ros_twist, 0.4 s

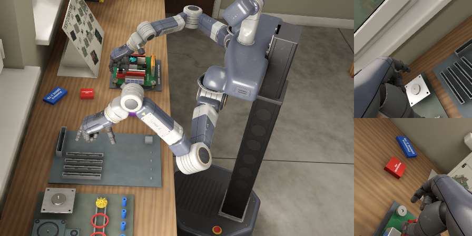R 569 -14 93, 2 0 -100, 88 47 2, 24, tips 15 20 125, 15 74 125, 6 44 74, -10 40 66, -21 39 60. L 380 573 252, 1 1 -100, -94 -34 -1, 72, tips 15 13 123, 15 -106 123, 6 -43 74, -10 -40 66, -21 -39 59. Base. Camera -116 1498 1293, 18 -73 -66, -94 -33 11

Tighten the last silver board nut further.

right_twist: {linear: {x: -0.083, y: -0.035, z: 0.050}, angular: {x: -0.04, y: -0.04, z: 0.66}}
right_gripper: {position: 0.024}
right_thumb: {thumb_x: 0.000, thumb_y: 0.000, thumb_z: 0.000}
right_index: {index_x: 0.000, index_y: 0.000, index_z: 0.000}
right_middle: {middle_x: 0.000, middle_y: 0.000, middle_z: 0.000}
right_ring: {ring_x: 0.000, ring_y: 0.000, ring_z: 0.000}
right_little: {little_x: 0.000, little_y: 0.000, little_z: 0.000}
left_twist: {linear: {x: 0.000, y: 0.000, z: 0.000}, angular: {x: 0.00, y: 0.00, z: 0.00}}
left_gripper: {position: 0.072}
left_thumb: {thumb_x: 0.000, thumb_y: 0.000, thumb_z: 0.000}
left_index: {index_x: 0.000, index_y: 0.000, index_z: 0.000}
left_middle: {middle_x: 0.000, middle_y: 0.000, middle_z: 0.000}
left_ring: {ring_x: 0.000, ring_y: 0.000, ring_z: 0.000}
left_little: {little_x: 0.000, little_y: 0.000, little_z: 0.000}
cmd_vel: {linear: {x: 0.000, y: 0.000}, angular: {z: 0.000}}
